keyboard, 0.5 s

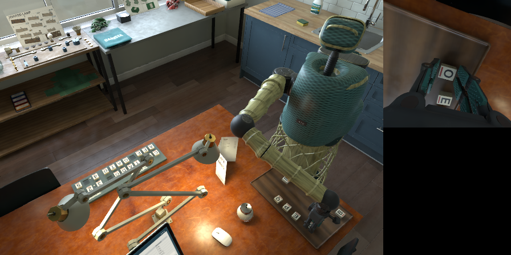R 547 1266 583, 0 100 0, -80 0 -60, 43. Base. Camera 1301, -2 71 71, 100 3 0

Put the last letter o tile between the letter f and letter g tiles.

> f1 x22
